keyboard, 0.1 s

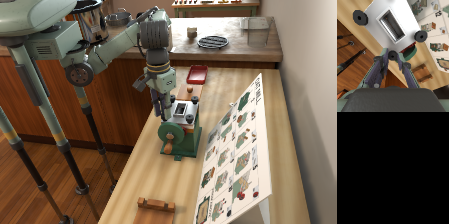R -55 473 638, 0 100 0, 63 0 -78, 23. Base. Camera 645, -5 60 80, 100 9 0

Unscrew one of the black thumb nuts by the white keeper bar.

> q12 x8
